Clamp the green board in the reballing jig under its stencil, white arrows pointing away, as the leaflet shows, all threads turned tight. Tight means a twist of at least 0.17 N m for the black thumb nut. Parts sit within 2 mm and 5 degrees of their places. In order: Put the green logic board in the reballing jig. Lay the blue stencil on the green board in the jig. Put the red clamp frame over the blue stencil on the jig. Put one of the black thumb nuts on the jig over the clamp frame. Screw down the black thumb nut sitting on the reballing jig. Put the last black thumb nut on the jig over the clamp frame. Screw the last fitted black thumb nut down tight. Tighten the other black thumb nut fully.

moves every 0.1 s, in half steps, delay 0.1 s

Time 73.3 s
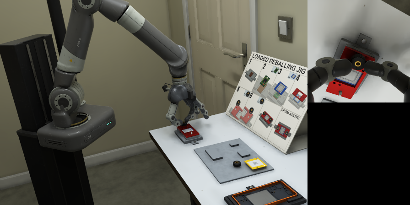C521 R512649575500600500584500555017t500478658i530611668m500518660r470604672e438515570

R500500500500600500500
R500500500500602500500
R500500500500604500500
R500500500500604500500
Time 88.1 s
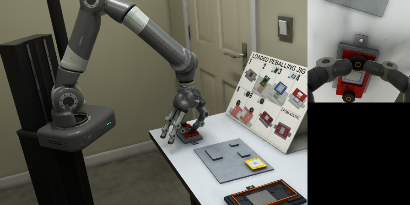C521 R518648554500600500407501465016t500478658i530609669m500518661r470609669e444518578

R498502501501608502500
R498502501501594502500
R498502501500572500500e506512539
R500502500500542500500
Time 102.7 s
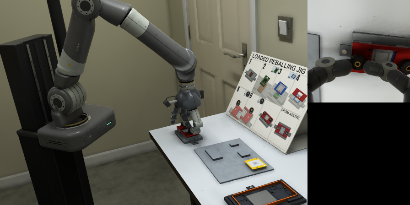C521 R518649555500600500475500597016t500478658i530613667m500517659r470610669e441517555

R500500500500604500500
R500500500500606500500
R500500500500606500500i500498501
R500500500500606500500
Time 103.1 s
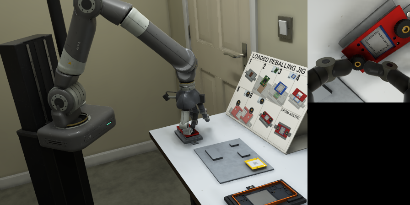C521 R518649555500600500553500585016t500478658i530610668m500517660r470609669e442517560

R500500500500606500500
R500500500500604500500
R500500500500604500500
R500500500500606500500
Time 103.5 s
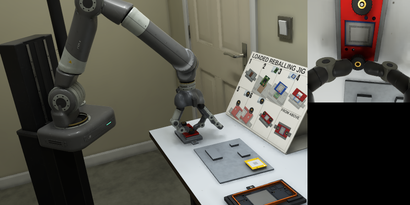C521 R518649555500600500598500520016t500478658i530609669m500517660r470609669e443517563

R500500500500606500500
R498500501500606500500
R498500501500604500500
R500500500500604500500e503500528
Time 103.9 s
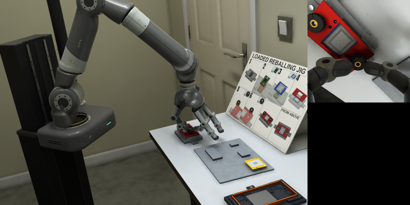C521 R518649555500600500582500442016t500478658i530608669m500518660r470609669e443517567

R499500498500606500500
R498500501500606500500
R498500501500604500500
R498500501500604500500m500496498
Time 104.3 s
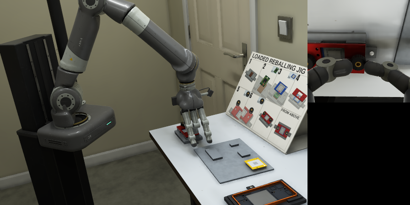C521 R518649555500600500525500403016t500479658i530608669m500518660r470609669e444517573

R498500501498606501500
R498500501498606501500
R498500501500606500500
R498500501500606500500
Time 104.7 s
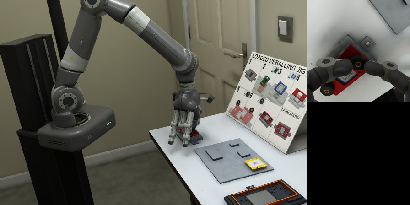C521 R518649555500600500438500421016t500479658i530608669m500518660r470609669e444518578

R498500501500608500500
R499500503500610500500
R499500503500610500500
R499500503500594500500
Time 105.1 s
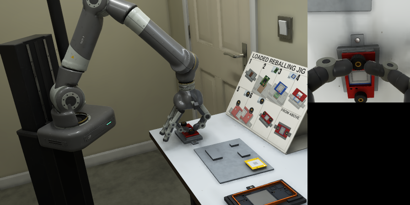C521 R518649555500600501400500493016t500478658i530608669m500518660r470609669e445520585

R500502500498572501500e508514538
R500500500498544501500
R500500500500518500500e505508518
hold
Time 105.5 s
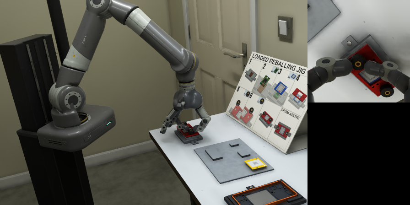C521 R518649555500600500412500547016t500478658i530608669m500518660r470609669e446522592

hold
R500500500500476500500t500501499m500497499r500504497
R500500500500448500500t500501500m500499500r500501499
R499500498500422500500t500499500m500501500r500501500
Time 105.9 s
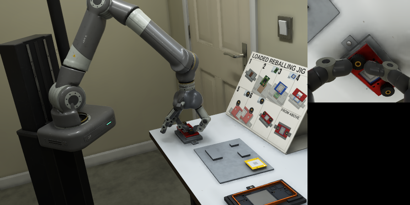C521 R518649555500600500410500543016t500478658i530608669m500518660r470609669e447522592

R499500498500402500500t500497500m500503500
R499500498500392500500t500497500m500503500
R499500498500390500500r500501500
R502500499500390500500i500507496m500502500r500507495
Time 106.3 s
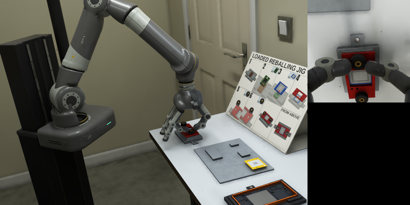C521 R518649555500600500403500474020t500476658i530608669m500520660r470609669e445520585

R502500499500392500500i500511492r500510492
R502500499500392500500i500512491r500511491
R500498500500392500500i500506495
R499498498500394500500i500508493r500509492
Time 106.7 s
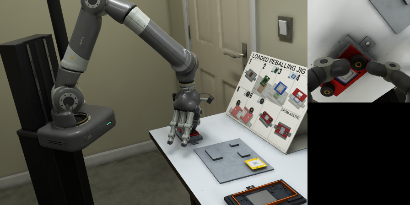C521 R518649555500600500455500411023t500475658i530616664m500521660r470615665e444518578

R500500500502396499500i500508493r500508493
R502500499502396499500i500505496r500505496
R502500499500396500500t500501500i500505496r500505496
R500500500500396500500i500502498r500503497
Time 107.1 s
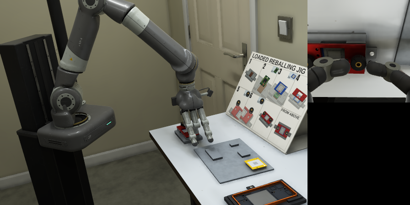C521 R518649555500600500524500403023t500475658i530621660m500522660r470620661e443517572

R500500500500396500500r500502498
R500500500500398500500i500502498r500502498
R501500502500398500500r500504496
R499500503500396500500
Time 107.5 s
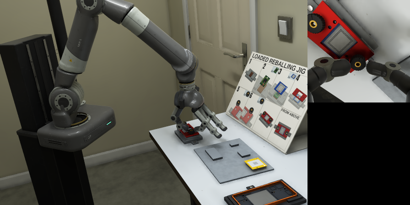C521 R518649555501600500591500459022t500476658i530622659m500522660r470622659e443517567

R498500501500396500500
R500500500500396500500
R500500500500398500500
R500500500498398501500
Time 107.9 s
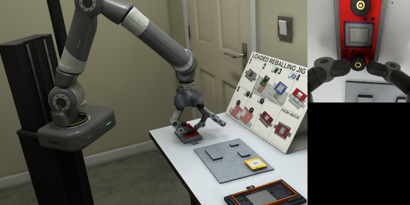C521 R518649555500600500593499537022t500476658i530623659m500522660r470622659e442517563

R498500501498396501500
R498500501500396500500
R497500499500396500500e498500487
R499500498500396500500
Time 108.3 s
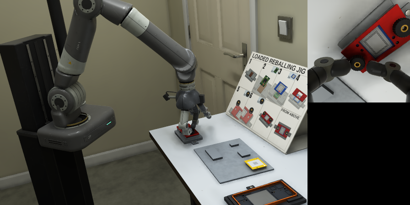C521 R518649555500600500538500592022t500476658i530623659m500522660r470622659e442517559

R500500500500398500500
R500500500500398500500
R498500501500396500500
R497500499500398500500
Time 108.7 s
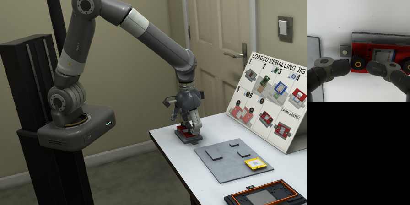C521 R518649555500600500461500592022t500476658i530623659m500522660r470622659e441517555

R499500498500418500500
R500498500500440500500
R500498500500468500500
R500500500
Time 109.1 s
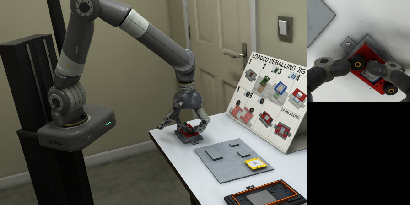C521 R518649555500600500414500550022t500476658i530623659m500522660r470622659e441518551

hold
hold
R500500500500500500500t500504500i500502498m500496500r500502498
Rt500505500m500495500
hold
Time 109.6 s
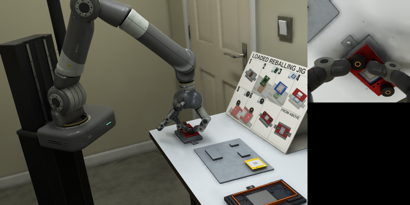C521 R518649555500600500412500547022t500476658i530623659m500522660r470622659e441518551

Rt500499500m500495500r500503497
Rt500500499i500502498m500498499r500503497
Rt500502498i500499501m500497498r500500499
Ri500497503r500498502
Rt500503499i500496503m500497499r500497502
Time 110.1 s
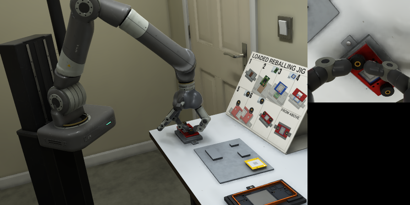C521 R518649555500600500412500547017t500477658i530622660m500518660r470620661e441518551

R500500500500504500500i500496503r500499501
R500500500500524500500i500496503r500499500
R500500500500548500500i500495504r500501499
R500500500500574500500
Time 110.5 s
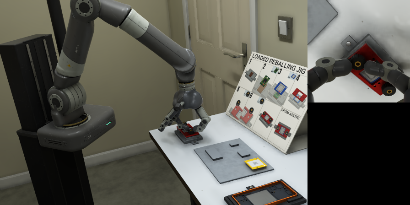C521 R518649555500600500416500554017t500478658i530617664m500518660r470615665e441518551

R500500500500594500500r500496503
R500500500500602500500
R500502500500604500500i500500499
R500502500500604500500
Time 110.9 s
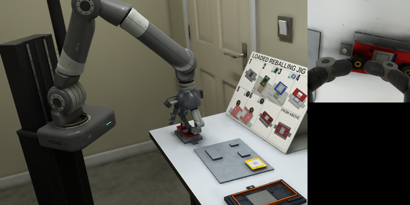C521 R518649555500600500466500594017t500478658i530613667m500518660r470612667e441517555

R500500500500604500500i500499500m500496498
R500500500501604502500i500496503
R500502500500604500500
R500502500500604500500e502500526
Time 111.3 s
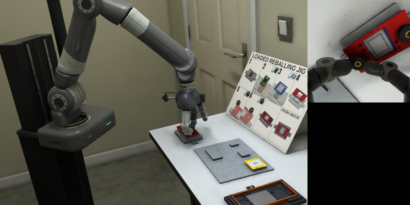C521 R518649555500600500544500590017t500478658i530612667m500518660r470611668e442517559

R500500500500604500500
R500500500500604500500
R500500500500604500500
R500500500500604500500
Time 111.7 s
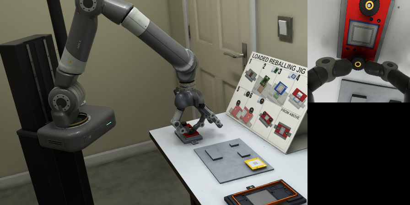C521 R518649555500600500595500530017t500478658i530608670m500518660r470611668e443517564

R500500500500604500500
R500500500500602500500
R500500500500604500500
R500500500500604500500
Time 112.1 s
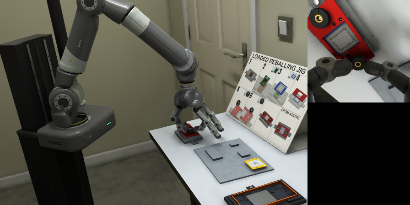C521 R518649555500600500588500453017t500478658i530608670m500518660r470611668e443517568

R498500501499604498500
R498500501500604500500
R498500501500604500500
R498502501500604500500
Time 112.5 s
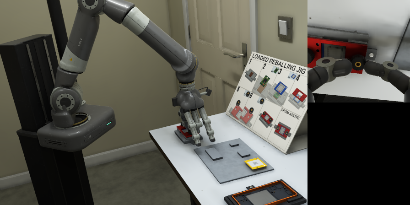C521 R518649555500600500527500404017t500478658i530608670m500518660r470611668e444517572

R498502501500606500500e505504531
R498502501498608501500
R498502501498608501500
R498500501500608500500
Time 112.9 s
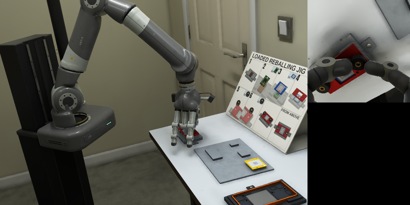C521 R518649555500600500449500414017t500478658i530608670m500518660r470611668e444518578

R498500501500608500500
R499502503500610500500
R499502503500610500500
R501502502500604500500
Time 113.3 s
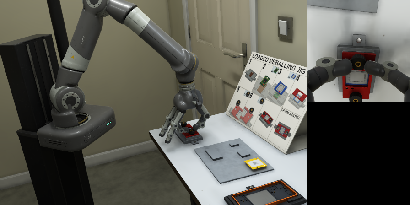C521 R518649555500600500402500481017t500478658i530608670m500518660r470611668e445520585

R501502502500584500500
R501500502500560500500e509514536
R500500500500532500500
R500500500500510500500
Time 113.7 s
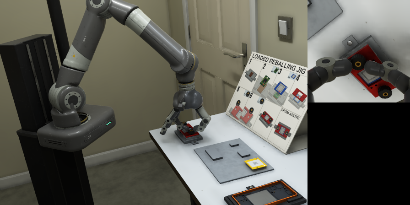C521 R518649555500600500410500544017t500478658i530608670m500518660r470611668e447522593

hold
hold
R500502500500478500500t500501499m500498499
R500502500500452500500t500500501m500499500
